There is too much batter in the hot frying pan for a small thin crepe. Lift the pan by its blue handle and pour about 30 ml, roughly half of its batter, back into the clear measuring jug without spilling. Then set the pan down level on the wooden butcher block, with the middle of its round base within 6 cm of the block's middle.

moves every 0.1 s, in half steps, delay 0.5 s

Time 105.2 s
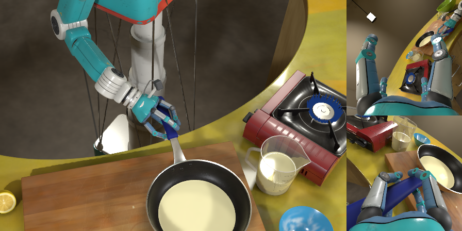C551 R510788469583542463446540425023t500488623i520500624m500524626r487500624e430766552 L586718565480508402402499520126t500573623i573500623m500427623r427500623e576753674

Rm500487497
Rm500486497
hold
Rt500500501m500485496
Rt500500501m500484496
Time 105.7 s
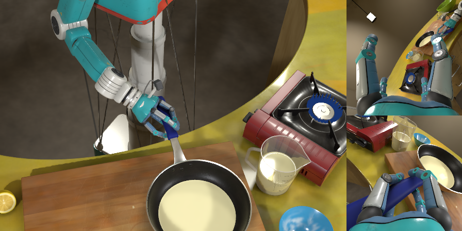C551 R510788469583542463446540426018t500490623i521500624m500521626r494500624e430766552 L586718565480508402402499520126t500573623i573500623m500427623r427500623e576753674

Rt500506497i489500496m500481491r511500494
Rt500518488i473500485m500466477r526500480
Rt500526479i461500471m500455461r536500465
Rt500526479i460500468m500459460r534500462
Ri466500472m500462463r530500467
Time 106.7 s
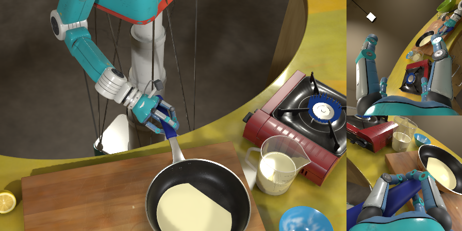C551 R511788469583542463447540425002t500493621i513500621m500508622r505500619e430766551 L586718565480508402402499520126t500573623i573500623m500427623r427500623e576753674

R483482496494494491500
R478474493494490491500
R477466489492488494500
R480462486491488496500
R484458485489490497500
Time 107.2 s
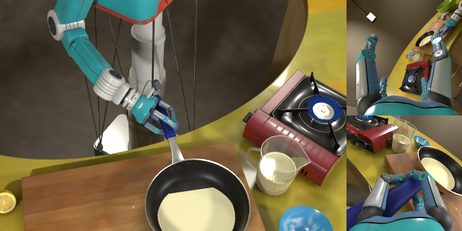C551 R509787468585538464450540423001t500493621i512500620m500508622r505500618e426765550 L586718565480508402402499520126t500573623i573500623m500427623r427500623e576753674

R487464489489492497500e485496481
R492472492488494495500
hold
R500488500
hold
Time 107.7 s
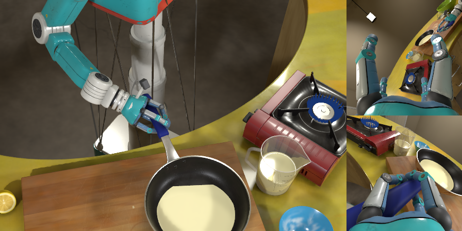C551 R504780465589536473458543420002t500493621i512500620m500508622r505500618e416763541 L586718565480508402402499520126t500573623i573500623m500427623r427500623e576753674

R500492502486500495500
R500492502484498494500
R500492502483500492500
R500492502486500493500
hold
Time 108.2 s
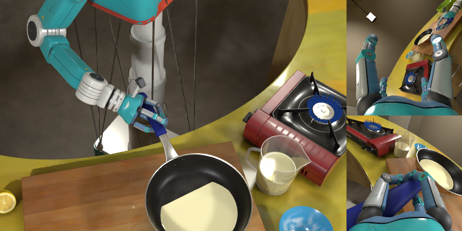C551 R503778464590536475460543419001t500493621i512500620m500508622r505500618e415763539 L586718565480508402402499520126t500573623i573500623m500427623r427500623e576753674

R499492502486500495500
hold
R498482500488498495500
R496464499490492494500
R492448494488486495500
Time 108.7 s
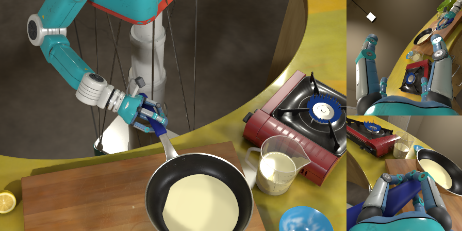C551 R503778464591534474461541417001t500493621i512500620m500508622r505500618e415763539 L586718565480508402402499520126t500573623i573500623m500427623r427500623e576753674

R491440490486478495500
R490436486487472499500e472484422
R491434482487470505500e475480407
R497436480484472510500e481474402
R504436483481474515500e490468402
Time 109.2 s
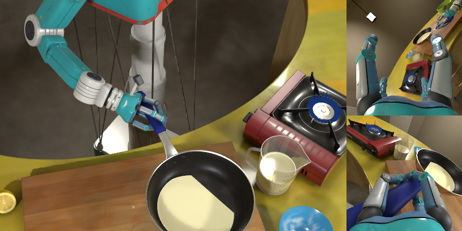C551 R502772463592533478466540415001t500493621i512500620m500508622r505500618e412761535 L586718565480508402402499520126t500573623i573500623m500427623r427500623e576753674

R510436489480478517500e498464403
R515440492478480518500e504462408
R519442495477482516500e512458410
R522444499477484516500e519454413
R526446504475484515500e526450415
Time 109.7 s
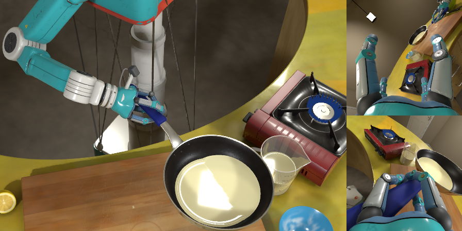C551 R501756458590544501484534407001t500493621i512500620m500508622r505500618e404754508 L586718565480508402402499520126t500573623i573500623m500427623r427500623e576753674

R531450509475486515500e533444417
R535452516475488515500e540440422
R536456520473488515500e547436426 Le494494501
R537460524472490513500e549432434
R535468526476492510500e551434440 Le494496501
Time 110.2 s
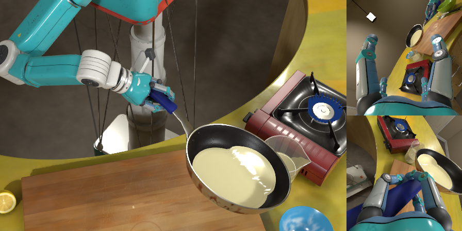C551 R506742457576565509495518402001t500493621i512500620m500508622r505500618e406740480 L586718565480508402402499520126t500573623i573500623m500427623r427500623e576754674

R531476523479494507500e547446457
R523480519480494503500e539456467 Le494494500
R511486512485496498500e525478483
R503488505e507494496 Le494496500
R499492502e502508501
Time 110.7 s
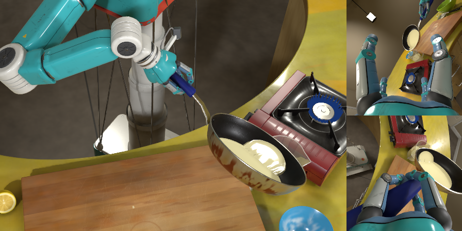C551 R516733462559581503503502400001t500493621i512500620m500508622r505500618e418719459 L586719565480508402402499520126t500573623i573500623m500427623r427500623e577754674

Re503506503
hold
R499490502494500491500
hold
R499492502
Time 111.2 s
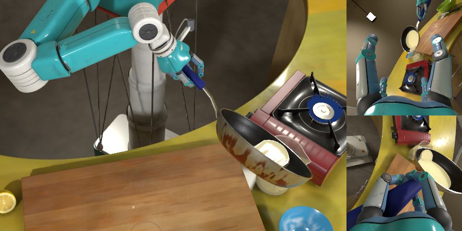C551 R520732464553584500506496400001t500493621i512500621m500508622r505500618e424711454 L586718565480508402402499520126t500573623i573500623m500427623r427500623e576753674

hold
hold
R499490504
hold
hold
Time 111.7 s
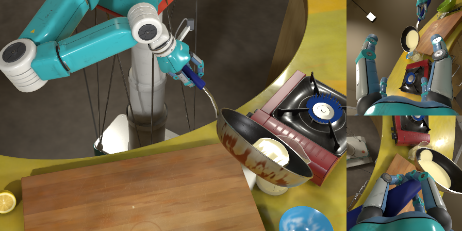C551 R520732464554584500506496400001t500493621i512500621m500508622r505500618e424712454 L586718565480508402402499520126t500573623i573500623m500427623r427500623e576753674

hold
R507486511487500497500e521482486
R515480519482500502500e539458476 Le500500502
R520480522483498504500e547454476
R519480520482498502500e548458480 Le490494501
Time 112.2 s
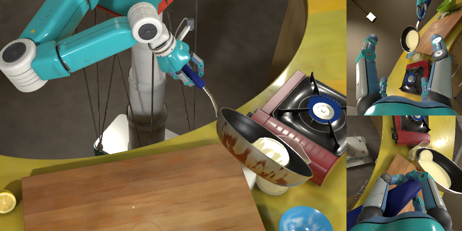C551 R520732464554584500506496400001t500493621i512500621m500508622r505500618e424712454 L586718565480508402402499520126t500573623i573500623m500427623r427500623e576753674

R515488519483500504500
R517486518480500503500
R517490518480500503500e561494487
R519482518482500502500e561494489
R516480515484500500500e554496493
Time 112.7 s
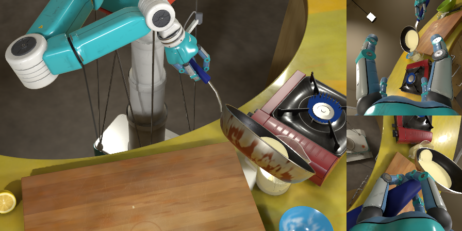C551 R524730468545589494507489401001t500493621i512500621m500508622r505500618e433702449 L586719565480508402402499520126t500573623i573500623m500427623r427500623e577754674

R510482514485498500500e547498497
R507482511485500500500e541496498
R507482511485500498500e535494499
R504486509487500497500e529496499 Le494496501
R502490510489500497500e523496500
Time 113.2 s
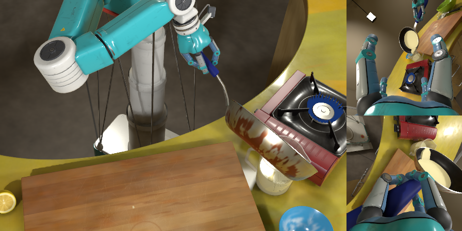C551 R529728471536592485508481402001t500493621i512500621m500508622r505500618e450701444 L586719565480508402402499520126t500573623i573500623m500427623r427500623e577754674

R501490506e514498499 Le504506499
Re506494500
hold
hold
R494492501490500494500
